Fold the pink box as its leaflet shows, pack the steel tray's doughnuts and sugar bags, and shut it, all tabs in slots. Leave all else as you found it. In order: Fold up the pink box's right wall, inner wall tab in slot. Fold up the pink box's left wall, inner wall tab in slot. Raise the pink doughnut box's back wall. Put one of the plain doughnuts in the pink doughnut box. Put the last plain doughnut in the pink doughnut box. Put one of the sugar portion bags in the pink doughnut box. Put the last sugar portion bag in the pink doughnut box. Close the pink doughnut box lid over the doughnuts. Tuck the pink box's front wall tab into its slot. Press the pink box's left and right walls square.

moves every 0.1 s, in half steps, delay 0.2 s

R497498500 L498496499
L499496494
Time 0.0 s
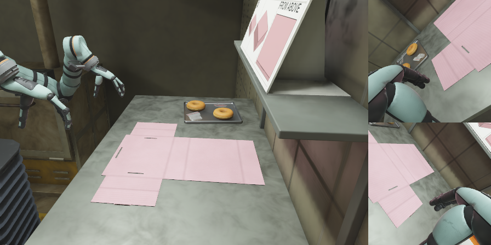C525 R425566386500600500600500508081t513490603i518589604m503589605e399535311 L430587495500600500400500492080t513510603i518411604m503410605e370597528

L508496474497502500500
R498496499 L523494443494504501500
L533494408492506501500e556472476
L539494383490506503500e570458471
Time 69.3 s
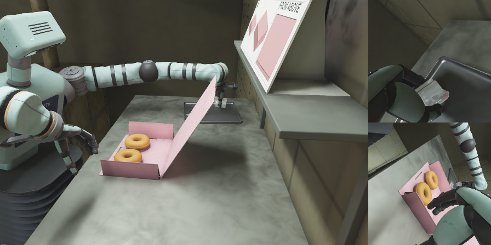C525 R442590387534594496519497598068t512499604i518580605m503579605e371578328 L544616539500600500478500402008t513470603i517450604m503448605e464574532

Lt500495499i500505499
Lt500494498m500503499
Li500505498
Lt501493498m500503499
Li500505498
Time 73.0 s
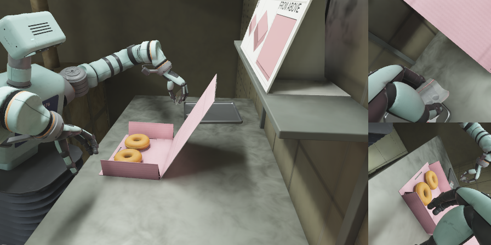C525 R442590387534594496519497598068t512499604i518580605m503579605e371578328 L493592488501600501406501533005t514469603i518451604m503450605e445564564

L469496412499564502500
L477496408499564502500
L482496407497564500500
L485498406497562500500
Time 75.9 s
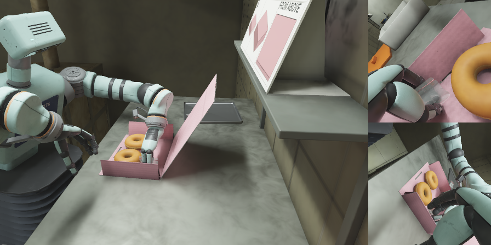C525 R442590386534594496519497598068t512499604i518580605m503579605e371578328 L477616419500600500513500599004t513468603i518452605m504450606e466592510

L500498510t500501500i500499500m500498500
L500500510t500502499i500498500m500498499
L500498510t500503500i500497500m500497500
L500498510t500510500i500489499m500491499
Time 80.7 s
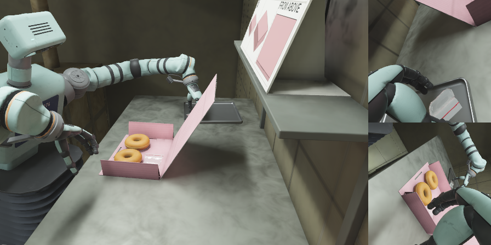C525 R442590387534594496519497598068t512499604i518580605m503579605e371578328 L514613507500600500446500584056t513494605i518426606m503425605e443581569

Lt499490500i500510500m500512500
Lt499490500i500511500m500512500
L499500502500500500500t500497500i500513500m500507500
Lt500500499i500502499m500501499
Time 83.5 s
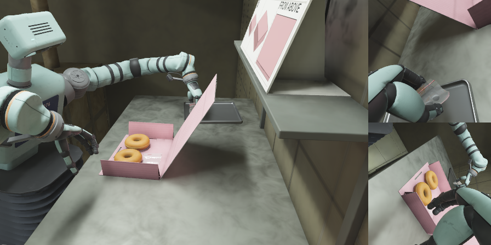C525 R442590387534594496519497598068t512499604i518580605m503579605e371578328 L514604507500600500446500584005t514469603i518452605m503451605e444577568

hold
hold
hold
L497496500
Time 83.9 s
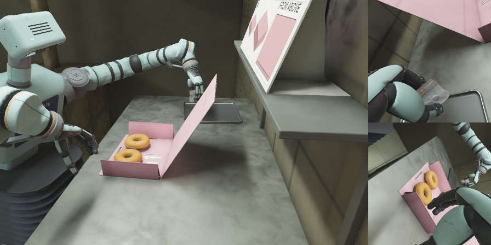C525 R442590387534594496519497598068t512499604i518580605m503579605e371578328 L514595507500600500446500584005t514469603i518452605m503451605e445575567

hold
hold
L479484481500508500500
L456472459500516500500
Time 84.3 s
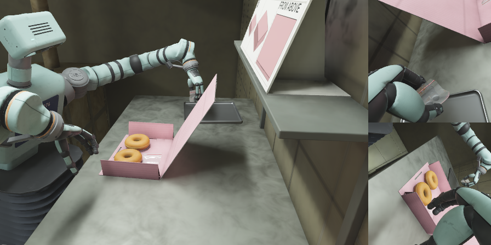C525 R442590387534594496519497598068t512499604i518580605m503579605e371578328 L514595507500600500446500584005t514469603i518452605m503451605e445574567

L434476441500524500500
L421488428500528500500
L417496420500528500500
L421498415500530500500
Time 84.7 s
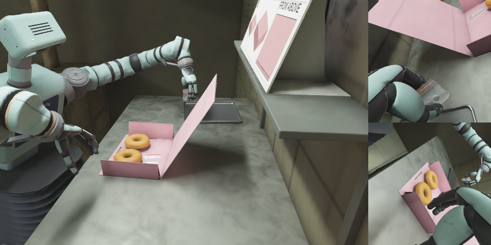C525 R442590387534594496519497598068t512499604i518580605m503579605e371578328 L503592497500600500458500591005t514469603i518452605m503451605e446573566

L434498407499530502500
L449498398499530502500
L464498391497530500500
L476496388497528500500
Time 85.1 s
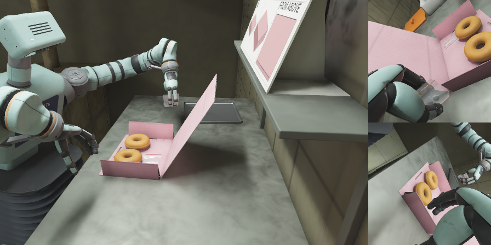C525 R442590387534594496519497598068t512499604i518580605m503579605e371578328 L487592478501600501479499598005t514469603i518452605m503451605e453575558

L480498386499528502500
L481504389500528500500
L484528401498526499500
L489556419498522499500
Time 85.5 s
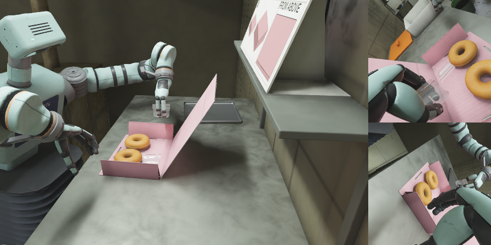C525 R442590387534594496519497598068t512499604i518580605m503579605e371578328 L482592453500600501501499600005t514469603i518452605m503451605e463577536

L492584453
L497598483
L498578499
L498546503498500499500
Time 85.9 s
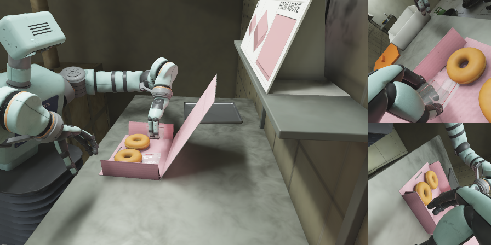C525 R442590386534594496519497598068t512499604i518580605m503579605e371578328 L480607438500600501513499599005t514469603i518452605m503451605e465588527

L498520503
L499504502
hold
hold
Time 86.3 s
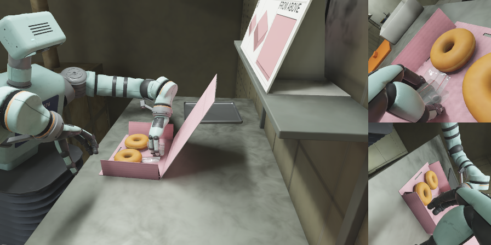C525 R442590387534594496519497598068t512499604i518580605m503579605e371578328 L480616438500600500513500599005t514469603i518452604m503451605e464592528

L499498504t500494498i500504499
L500498507t500498500i500501500m500501500
L499496509t500501500i500499500m500499500
L499496509t500501500i500499500m500499500
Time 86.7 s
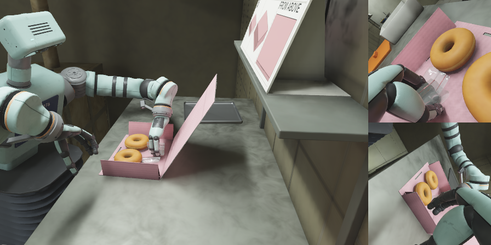C525 R442590387534594496519497598068t512499604i518580605m503579605e371578328 L480616439500600500513500599005t514469603i518452605m503451605e464593528

L500498510t500502500i500498500m500498500
L500498510t500502500i500498500m500497500
L499496509t500506500i500494500m500493500
L499496509t499512500i500488500m500488500
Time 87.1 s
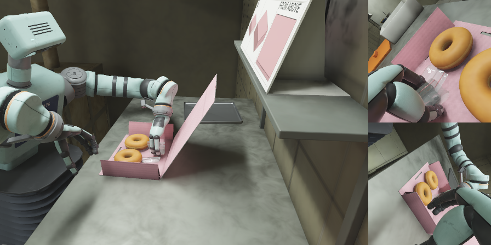C525 R442590387534594496519497598068t512499604i518580605m503579605e371578328 L480616440500600500513500599009t514472604i518450605m503449605e464593530

L499498509t499517500i500483500m500484500
L498496510t499517500i500483500m500484500
L498490516m501488500
L501482520m501494500
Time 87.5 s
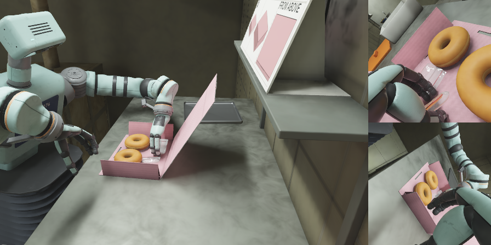C525 R442590387534594496519497598068t512499604i518580605m503579605e371578328 L480616442500600500513500599037t513485604i518435605m503435605e464592531

L501470520
L501460516
L499472509
L498488503
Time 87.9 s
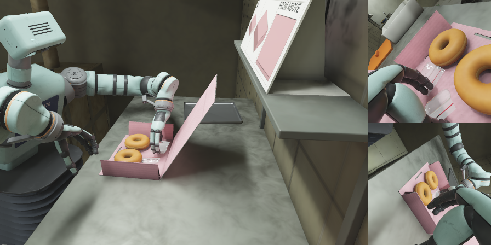C525 R442590387534594496519497598068t512499604i518580605m503579605e371578328 L481611446500600500513500599053t512494604i518428605m504427605e463589534

hold
hold
hold
hold
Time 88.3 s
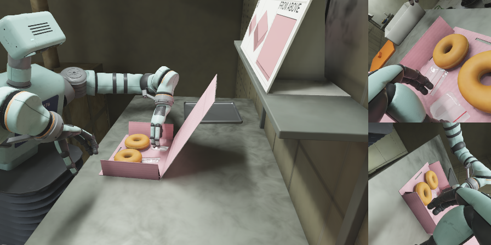C525 R442590387534594496519497598068t512499604i518580605m503579605e371578328 L481609446500600500513500599054t512494604i518427605m504427605e464588534

hold
L498496503
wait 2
L499498502
hold
R499498502 L499494502
R499500502e502500501 L496488502e497492498
Re498496503 L496480502e494482498
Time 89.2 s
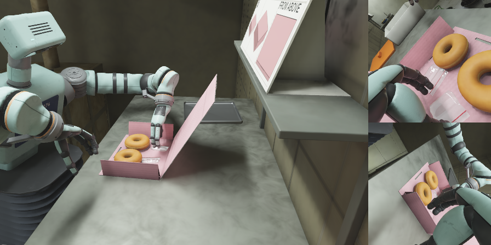C525 R442590387534594496519497598068t512499604i518580605m503579605e371578328 L481609446500600500513500599054t512494604i518427605m504427605e464588534

Re497492505 L496472502498500499500e490472498
Re497492505 L496468502e488466496
Re494490505 L497464500e487460494
Re493488507 L497464500e486458492
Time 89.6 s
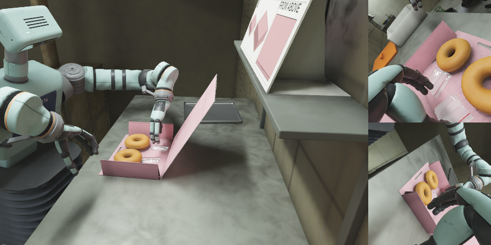C525 R442590387534594496519497598068t512499604i518580605m503579605e369576328 L481603447501600500513500599054t512494604i518427605m504427605e461581535

Re491486509 L499460502e484456491
Re490486510 L499460502e484456491
Re490486510 L499460502e484456491
Re492486511 L499460502e487458491
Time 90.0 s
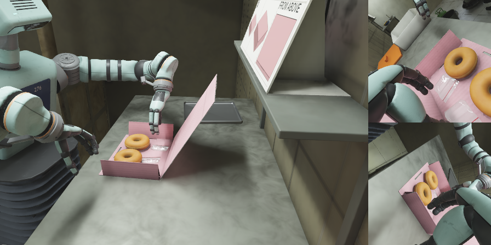C525 R442590387534594496519497598068t512499604i518580605m503579605e367572330 L480595446500600499513500599054t512494604i518427605m504427605e458571534

Re493488510 L499464502e487462491
Re493488510 L499468502e490466490
R497496500e496488509 L499472502e490472490
R496494502e497492508 L499478502e491478491
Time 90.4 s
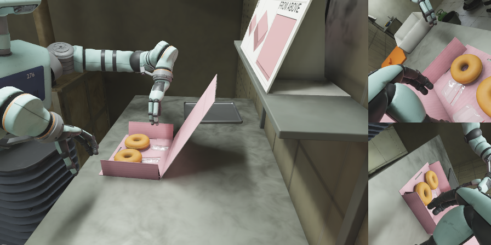C525 R442590387534594496519497598068t512499604i518580605m503579605e364569332 L481587446500600500513500599054t512494604i518427605m504427605e455562533

Re500494507 L499482502e496484492
L499488502500500500500
L502496501
hold
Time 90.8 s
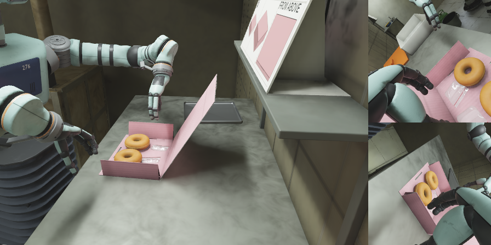C525 R442590387534594496519497598068t512499604i518580605m503579605e363567333 L481584446500600500513500599054t512494604i518427605m504427605e454558532

hold
hold
R497498525 L499500529m500501500
R498504552 L504506557499498502500t500506500i500495500m500495500
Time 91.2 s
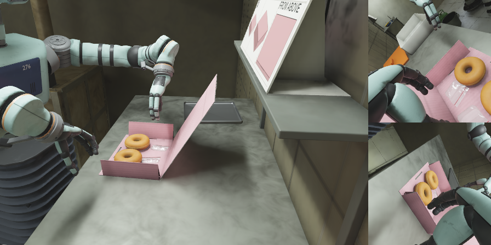C525 R442590387534594496519497598068t512499604i518580605m503579605e363567333 L481584446500600500513500599054t512494604i518427605m504427605e454559532

R498502572500500497500 L512512577496482517500t500508500i500492500m500492500
R498498582499500494500 L517516588490464532500
R498498587499500492500 L517518590488456538500
R497496588500500490500 L516518592490456539500
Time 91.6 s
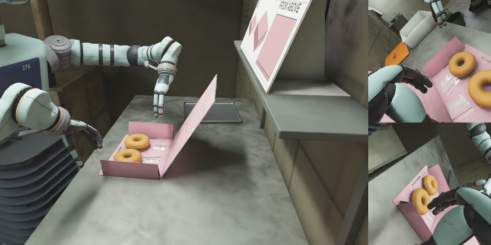C525 R442591401535593495519497598068t512499604i518580605m503579605e370569336 L484587461489599495499505600067t512500604i518421605m504420605e450561545

R496496585500500490500 L517516590490456539500
R494496584500500490500 L522518587488454541500
R494496584500500490500e557524545 L541516570488454541500
R496496585500498490500e556526552 L563514549490454539500
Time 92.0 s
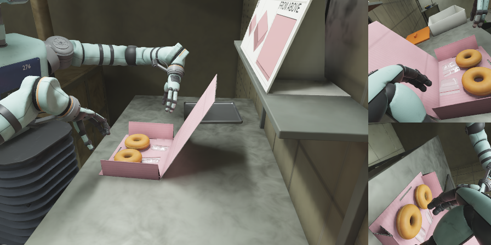C525 R443591420542591494520497598068t512499604i518580605m503579605e382573342 L488592480464591478463507593069t512502604i518420605m504419605e442563559

R497498584500498490500e558520556 L578508518488456538500
R496498583500500490500e556516559 L583502493488456538500
R496498583500500490500e556516564 L583500476491454537500e537514423
R497500581500500490500e549516566 L579500465491454537500e535518415
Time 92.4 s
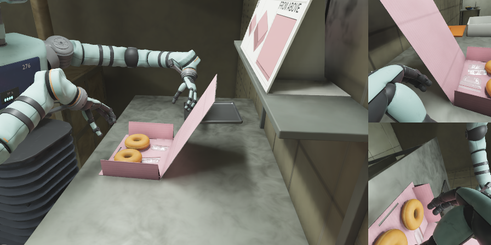C525 R443591439548587493519497598068t512499604i518580605m503579605e395577354 L504594485449574455433498574069t512502604i518420605m504419605e445565553

R500516576500500490500e537528565 L563506449489454536500e528516419
R504532567500498490500e519540560 L547508430489454536500
R508554540500498490500 L530508419491452537500
R512568514500500493500 L518508415490456535500
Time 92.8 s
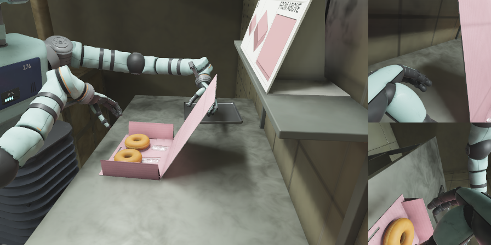C525 R444595456554584492519497598068t512499604i518580605m503579605e404582369 L519595474449553432415480548069t512502604i518420605m504419605e451568537

R514562500 L510504424492472521500
R511548495 L505502440499488509500
R505526496 L503500465
hold
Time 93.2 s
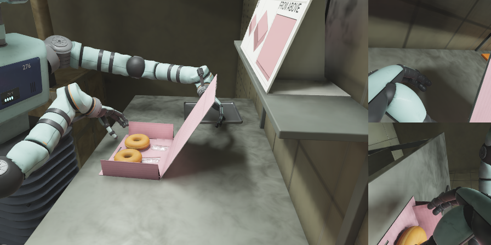C525 R448609458556582492519496598068t512499604i518580605m503579605e400592371 L523597459456541420411465531069t512502604i518420605m504419605e452569529

hold
hold
hold
hold
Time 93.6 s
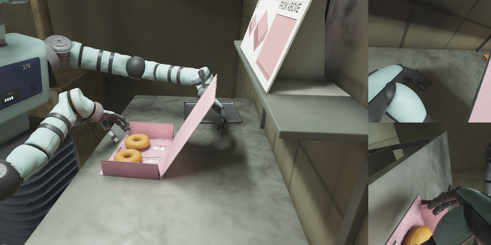C525 R448610458557582492519496598068t512499604i518580605m503579605e399592371 L523597458457541420411465530069t512502604i518420605m504419605e452569528

L493494495
hold
L496496499
hold
hold
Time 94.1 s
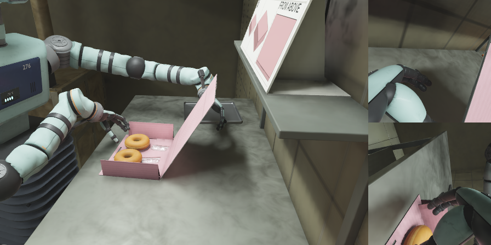C525 R448610457557582492519496598068t512499604i518580605m503579605e399592371 L523597457457541420411465530069t512502604i518420605m504419605e452569528

R497512498 L493494500499498502500
R498528496 L491494499498498506500
R498532496 L488494499500498507500
R498530496498498499500 L486492500500498507500
R497516498 L466486503501500508500
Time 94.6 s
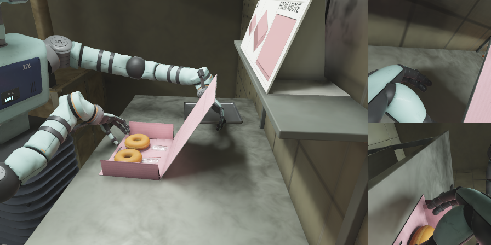C525 R448614457557582492519496598068t512499604i518580605m503579605e397595370 L522597457456539419412463530069t512502604i518420605m504419605e452569529

R498510499 L446478504505502511500
Rt503500500 L439478506505504513500t500501501
Rt504500500 L437480507505504513500
L437488507509506519500
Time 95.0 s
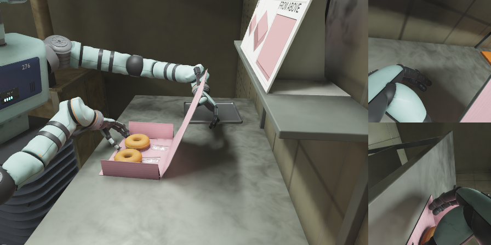C525 R448617457557582493518496598068t510499604i515580605m503579605e396596370 L514594458454538420415456528068t512501604i518420605m504419605e450568540

Rt505500500 L437498507511508522500
Rt506500501i504499501 L441506505512510521500t501503499
L443514504513512516500t500504499
Rt507501501 L449516503514516508500
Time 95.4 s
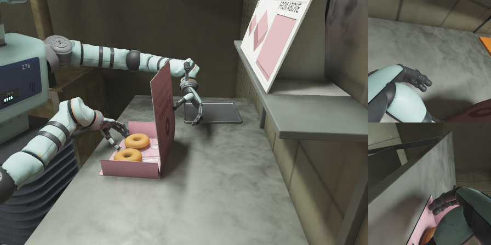C525 R448616457557582493518496598069t510499604i515580605m503579605e396596370 L500593460446537425423443528068t513500605i518420605m504419605e448565547

Ri505499500 L458518500516518499500t499505499
Rt507501500 L471512499515516489500t498505499e503486500
Rt508501500i505499500 L481506499514514480500
L487502498511512478500t497503499
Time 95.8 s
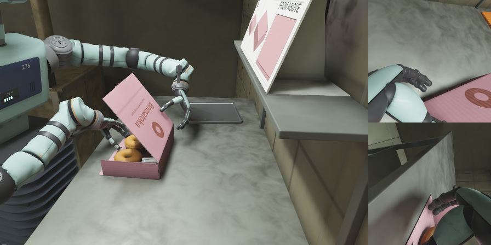C525 R448616457558581493518496598068t511499604i516580605m503579605e396596370 L490597461437543435428437529069t515502605i518420605m504419605e447563549

R500506497i505499501 L487502498509512480500
R498494499t508501501 L491500499506508487500t496501500
R494480501500500503500i505498501 L496498499503502492500
R464472509502500514500 L496498499505504486500
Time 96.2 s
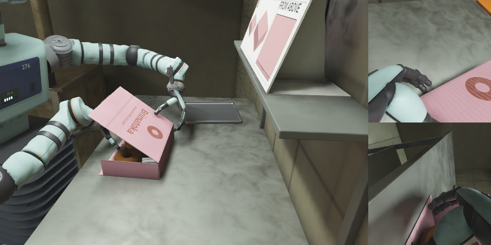C525 R448616457557582493518496598068t512500604i518581605m503579605e396595370 L487599461439557445422446531072t514504604i518420605m504419605e447561550

R434470517500500524500t499502500i498498500m500497500 L491500499508506479500t497498500
R431472518497490525500t495507499i496494499m500491500 L487500498510508475500t497497500
R442472516494480523500t495505500i497497500m500499500 L488502499511508474500t497497500
R452470513491478520500t497508500i498496500m500497500 L491504499508506474500t497498500
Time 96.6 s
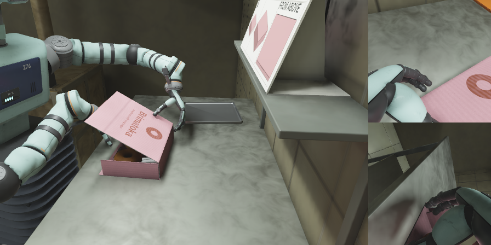C525 R439611459547588493517498598065t518501605i520578606m503578605e400591371 L486600461444566450417454532073t513505604i518420605m504419605e447559551

R456464513492478521500t498501500m500498500 L492506497506504475500t497498500
R467442509496486529500t499503500i500497500m500495500e533442509 L492506497507504476500t498497500
R482420505502494536500t499502500i500497500m500495500e533432506 L491506499506504477500
R503426500505498535500i500497500e525440503 L493502500503502485500
